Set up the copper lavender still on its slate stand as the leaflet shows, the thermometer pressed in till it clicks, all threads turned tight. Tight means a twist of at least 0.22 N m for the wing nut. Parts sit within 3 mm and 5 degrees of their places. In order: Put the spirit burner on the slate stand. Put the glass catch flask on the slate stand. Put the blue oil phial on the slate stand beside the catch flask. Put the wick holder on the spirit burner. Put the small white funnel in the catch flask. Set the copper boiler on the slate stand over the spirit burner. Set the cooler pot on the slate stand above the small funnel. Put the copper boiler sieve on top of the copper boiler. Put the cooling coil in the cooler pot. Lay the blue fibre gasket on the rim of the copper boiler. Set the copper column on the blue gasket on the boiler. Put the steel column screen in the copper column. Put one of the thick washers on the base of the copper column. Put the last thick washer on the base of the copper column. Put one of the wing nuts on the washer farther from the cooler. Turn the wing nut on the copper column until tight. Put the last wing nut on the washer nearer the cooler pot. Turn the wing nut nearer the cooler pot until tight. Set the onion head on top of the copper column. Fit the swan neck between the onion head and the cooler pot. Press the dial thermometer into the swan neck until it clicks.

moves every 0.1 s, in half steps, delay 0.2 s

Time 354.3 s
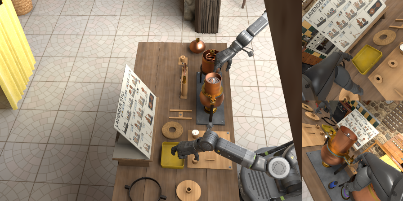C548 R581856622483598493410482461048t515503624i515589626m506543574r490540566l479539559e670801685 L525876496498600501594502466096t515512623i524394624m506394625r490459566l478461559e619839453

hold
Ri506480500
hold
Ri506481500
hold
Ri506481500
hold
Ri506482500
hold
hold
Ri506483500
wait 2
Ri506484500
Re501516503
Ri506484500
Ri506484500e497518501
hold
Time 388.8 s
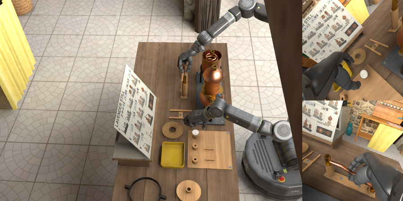C548 R531875645494593463400497508009t515532625i524557625m507556626r490540566l479539560e623805698 L540875542498600500594502466065t515494624i524413625m506413625r490460566l479461559e634838501

Rt500502500i500497500
Rt500507498i499499499m499497499r500500499l500500499
Rt501512497i499497498m499495498r500500497l501500497
Rt501512497i499496498
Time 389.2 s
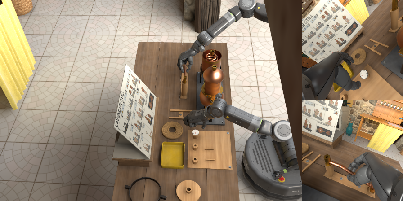C548 R531875645494593463400497509009t515532624i524556626m506556625r490540566l478539559e624805698 L540875542498600500594502466065t515494624i524413625m506413625r490460566l479461559e634838501

Ri499495498m500495498r500500497
Rr500500497l501500497
Rr500500497
R503490499r500500497
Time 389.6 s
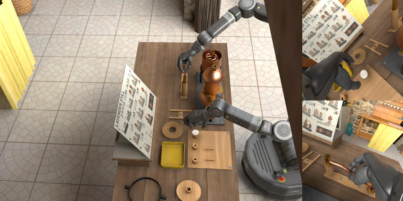C548 R532875645494593463400497508007t515533624i524556625m506556625r490540562l479539556e624805698 L540875542498600500594502466065t515494624i524413625m506413625r490460566l479461559e634838501

R503480499r500500497l500500498
R503466499
R503456499e504480505
R507440495r499501498l500501499e506470505
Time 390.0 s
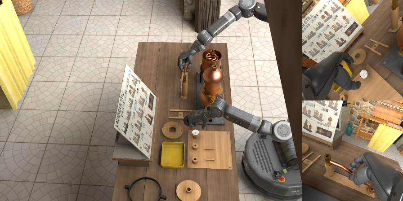C548 R532872645494593463400497509007t515533624i524555625m506556625r491540559l479539553e624804699 L540875542498600500594502466065t515494624i524413625m506413625r490460566l479461559e634838501

R513420489e510462507
R521402482e513456509
R531394476502498501500r500501499l500501499e514454507
R536394469e515454506
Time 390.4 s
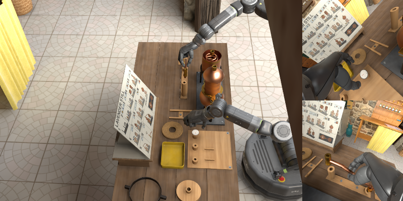C548 R533857643494593463400497509007t515533624i524555625m506556625r490540557l479540552e626796701 L540875542498600500594502466065t515494624i524413625m506413625r490460566l479461559e634838500

R540392467503500499500e515450501
R545396462m499494497r500502499l500501499e514452499
R546396459503500499500e514454496
R550398456e514450491
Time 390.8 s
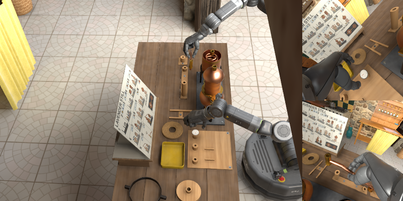C548 R542833635494593464400496508007t515533624i524555625m506556625r490542556l478541551e630786702 L540875542498600500594502466065t515494624i524413625m506413625r490460566l479461559e634838500

R554404454
R560410450503498499500
R565420446
R566434442
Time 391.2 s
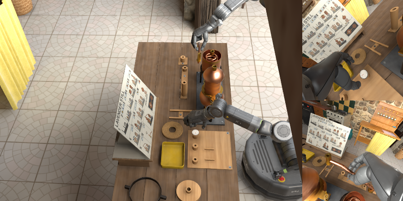C548 R552816627494594466400496508007t515533624i524555625m506555625r490543556l478542551e634777701 L540875542498600500594502466065t515494624i524413625m506413625r490460566l479461559e634838500

R563448445
R553470455e505470482
R538494470
R522512484
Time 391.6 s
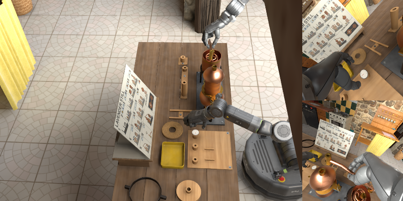C548 R565805616494594466400496508007t515533624i524555625m506555625r490543556l478542551e635769698 L540875542498600500594502466065t515494624i524413625m506413625r490460566l479461559e634838500

R510518494
R503514499
R502506501
R503500499
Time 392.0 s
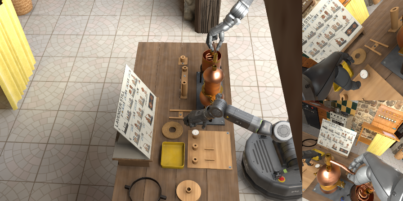C548 R567809614494594466400496508007t515533624i524555625m506555625r490543556l478542551e635769698 L540876542498600500594502466065t515494624i524413625m506413625r490460566l479461559e634838501

hold
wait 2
R503498499501500498500
R503500499
R502502496502498496500
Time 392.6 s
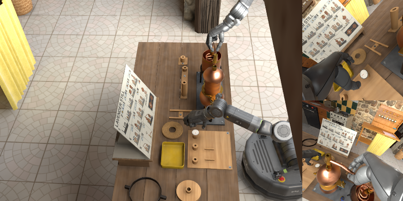C548 R567809614495594466400497508007t515533624i524555625m506555625r490543556l478542551e635770698 L540875542498600500594502466065t515494624i524413625m506413625r490460566l479461559e634838501

R501502498503496495500
R501504498503496495500
R502506501503498495500
R503508499t500510497
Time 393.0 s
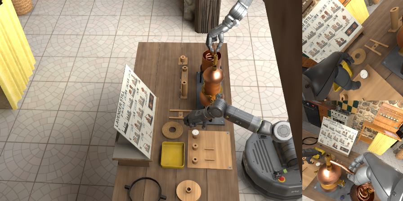C548 R567810614498595467400500505007t515533624i524555625m506555625r490543556l478542551e634770697 L540875542498600500594502466065t515494624i524413625m506413625r490460566l479461559e634838501

R503508499
R503508499
R502506501
R502506501
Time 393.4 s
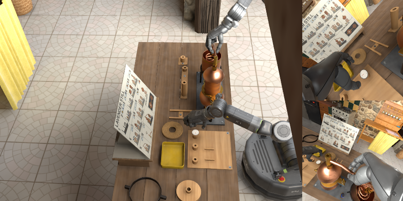C548 R567812614500595468400502505007t515533624i524555625m506555625r490543556l478542551e633771696 L540875542498600500594502466065t515494624i524413625m506413625r490460566l479461559e634838501

R502508501
R503508499
R503508499
R503508499
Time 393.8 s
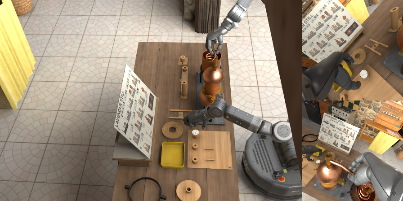C548 R567814614500595468400502505007t515533624i524555625m506555625r490543556l478542551e633771697 L540875542498600500594502466065t515494624i524413625m506413625r490460566l479461559e634838500

R503506499
R504504500
hold
R502496501
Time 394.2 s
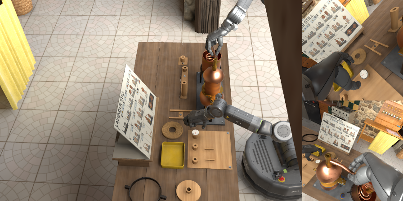C548 R567816614499595468400501505007t515533624i524555625m506555625r490543556l478542551e633772697 L540875542498600500594502466065t515494624i524413625m506413625r490460566l479461559e634838500

hold
R503496499
hold
hold
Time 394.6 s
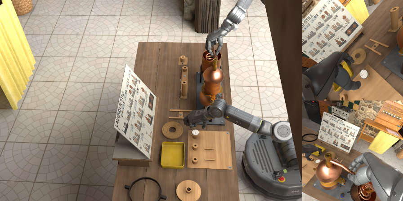C548 R567816614500595468400502505007t515533624i524555625m506555625r490543556l478542551e633772697 L540876542498600500594502466065t515494624i524413625m506413625r490460566l479461559e634838501

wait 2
Rt500505499i499497499m500497499
Rt500501500i500499500m500499500
Rt500499500i500501500m500501500
Rt500499500i500502500m500502500
Rt500498500i500503500m500503500
Rt500498500i500503500m500503500
Rt500493500i500510500m500509500r500498502l500499501
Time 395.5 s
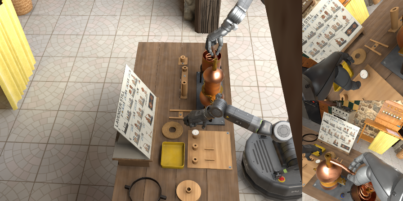C548 R567816614500595468400501505011t514531625i524557625m506557625r490543556l478542551e633772697 L540875542498600500594502466065t515494624i524413625m506413625r490460566l479461559e634838501

Rt501495500m500509500r500498506l501498505
Rr500500505l500499504
Ri500503500r500499503l501498504
Rr500500502l500499504
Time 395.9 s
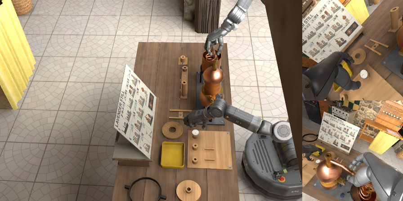C548 R567816614500595468400501505025t515526625i524566625m506566625r490541560l478540554e633772697 L540875542498600500594502466065t515494624i524413625m506413625r490460566l479461559e634838501

Rr500500502l501499504
Rr500500502
Rr500500502
Rr500500502l500500501
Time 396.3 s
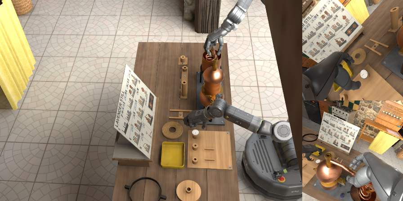C548 R567816614500595468400501505027t515525625i524568625m506567625r490541563l479539559e633772697 L540875542498600500594502466065t515494624i524413625m506413625r490460566l479461559e634838501

Rr500500502
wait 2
R503484504
R502470510
R501454519 L507502504
R503446529 L511510508
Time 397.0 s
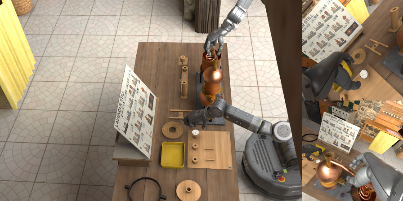C548 R567814614500595468400501505027t515525625i524568625m506567625r490541566l479539560e633771697 L540876542498600500594502466065t515494624i524413625m506413625r490460566l479461559e634838501

R500448547 L514524512
R496460568 L513534514
R494480576e530514538 L504538509
R492492571e527514535 L493536501
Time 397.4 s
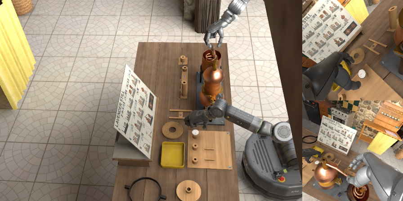C548 R567804622500595468400501505027t515525625i524568625m506567625r490541566l479539560e638772702 L542879544498600500594502467065t515494624i524413625m506413625r490460566l479461559e635841500

R494500554 L491526495
R498502533 L494514495
L498506495
R502498501
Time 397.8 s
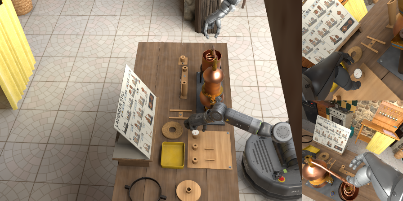C548 R565803636500595468400502505027t515525625i524568625m506567625r490541566l479539560e642775708 L541886544498600500594502466065t515494624i524413625m506413625r490460566l479461559e635843503

L501498498
hold
hold
L503506499t500494500i500505500m500505500
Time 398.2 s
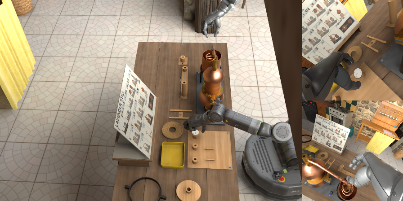C548 R565803637500595468400502505027t515525625i524568625m506567625r490541566l479539560e642775708 L540887544498600500594502466065t515494624i524413625m506413625r490460566l479461559e635843503

L503516499
L504528497i500505500m500505500
L502532496t500496500i500505500m500505500
L501524498t500496500i500505500m500505500
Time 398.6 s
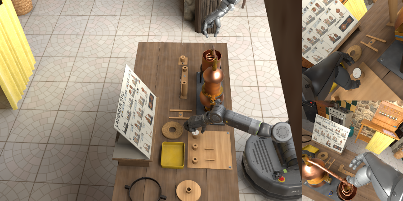C548 R565803637500595468400502505027t515525625i524568625m506567625r490541566l479539560e642775708 L541890544498600500594502466055t515489624i524418625m506418625r490460566l479461559e636844503

L502512501t500496500i500505500m500505500
L503506499t500496500i500505500m500505500
Lt500496500i500505500m500505500
Lt500496500i500505500m500505500
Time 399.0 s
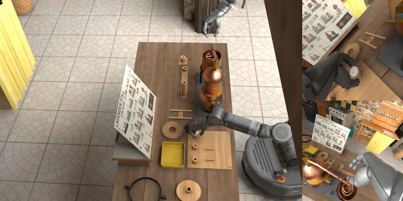C548 R565803637500595468400502505027t515525625i524568625m506567625r490541566l479539560e642775708 L540894543498600500594502466044t515484624i524425625m506424625r490460566l479461559e636846504

Lt500496500i500505500m501505500
Lt500496500i500504500m501505500
Lt500496500i500505500m500505500
Lt500499500i500501500m500501500
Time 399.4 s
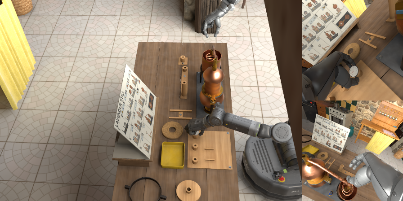C548 R565803637500595468400502505027t515525625i524568625m506567625r490541566l479539560e642775708 L540894543498600500594502466036t515481624i524429625m507429625r490460566l479461559e636846504

Lt501489498i499505499m499504498r500499499l500500499
Lt502478494i499509497m500509496r500500497l500500497
Lt503470491i498513496m499513495
Lt503472492r500500497
Lt502472492i498515496m500514495r500500497l501499498
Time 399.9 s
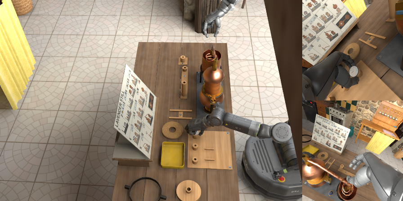C548 R565803637500595468400502505027t515525625i524568625m506567625r490541566l479539560e642775708 L540894544498600500594502466033t515479624i524430625m506431625r490460564l479460558e636846504

Lr500500497l501499498
Lr500500497l500499498
hold
L502492501r500499497l500500498
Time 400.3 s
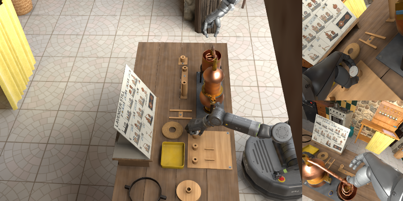C548 R565803637500595468400502505027t515525625i524568625m506567625r490541566l479539560e642775708 L540894544498600500594502466032t515478624i523431625m507431625r490460561l479460555e636846504

L502482501
L503470499
L503460499r499499498l500499498
L504446502
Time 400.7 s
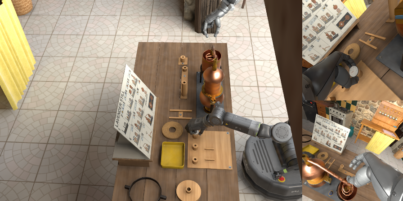C548 R565803637500595468400502505027t515525625i524568625m506567625r490541566l479539560e642775708 L541891544498600500594502467032t514478624i524431625m507431625r490459558l479459553e636845504

L504428505
L510410512t503472491r500498499
L514400521
L517394532501500498500e481454497
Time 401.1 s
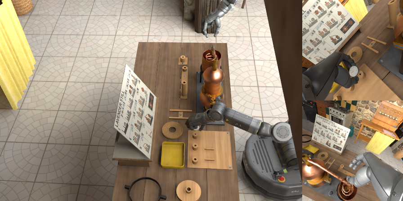C548 R565803637500595468400502505027t515525625i524568625m506567625r490541566l479539560e642775708 L541880545498600500594502467032t514478624i524431625m507431625r490459556l478458551e635840502

L519394537
L522398539
L525398543
L526400545
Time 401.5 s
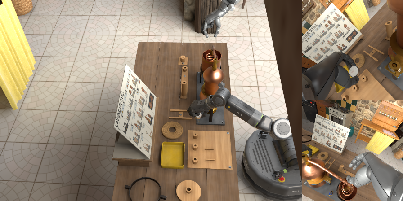C548 R565803637500595468400502505027t515525625i524568625m506567625r490541566l479539560e642775708 L544859551498600501594502467032t514478624i524431625m507431625r490457556l478458551e631831502

L528400546
L529402549
L528402551
L529404552
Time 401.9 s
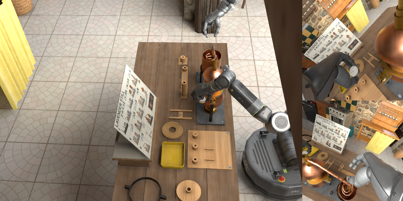C548 R565803637500595468400502505027t515525625i524568625m506567625r490541566l479539560e642775708 L550836562498600501594502467032t514478624i524431625m507431625r490457556l478458551e626822506

L529404552e481438535
L529404552
L529406552
L531410553t504472491e490428540
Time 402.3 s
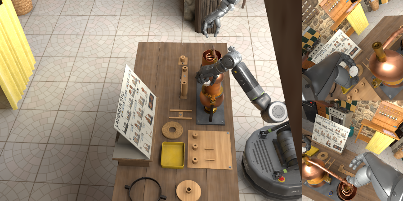C548 R565803637500595468400502505027t515525625i524568625m506567625r490541566l479539560e642775708 L555818572498600501594502467032t514478624i524431625m507431625r490457556l478458551e622810514

L532410555e497416537
L531416553
R504496497 L529430547e503434538
L522456539e505454525
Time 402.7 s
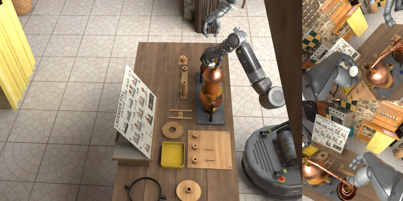C548 R565803637500595468400502505027t515525625i524568625m506567625r490541566l479539560e642775708 L561800584499600500594502467032t515478624i524431625m507431625r490457556l478458551e621794522

Re503490499 L517488527e502480513
Re500504500 L512512515
L507520504
L503512499
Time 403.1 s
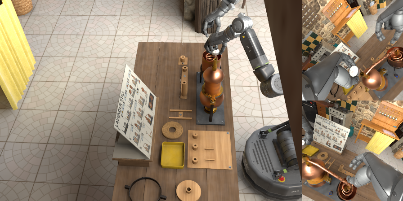C548 R565803637500595468400502505027t515525625i524568625m506567625r490541566l479539560e642774708 L565794592499600500594501467032t515478624i524431625m507431625r490457556l478458551e621789526

hold
hold
L504498497
hold
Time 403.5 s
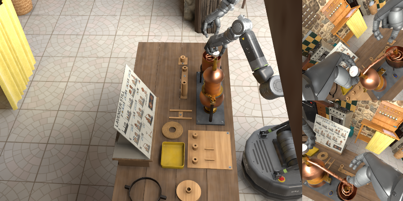C548 R565803637500595468400502505027t515525625i524568625m506567625r490541566l479539560e642775708 L565796592499600501594501467032t515478624i524431625m507431625r490457556l478458551e621790525

hold
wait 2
L505500496
L505504496
L505506496
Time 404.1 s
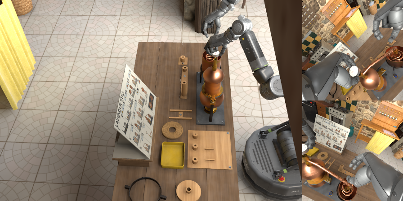C548 R565803637500595468400502505027t515525625i524568625m506567625r490541566l479539560e642775708 L565796592499600501594502467032t515478624i524431625m507431625r490457556l478458551e621791525

L504508497
L502508496
L502510496
L504508497
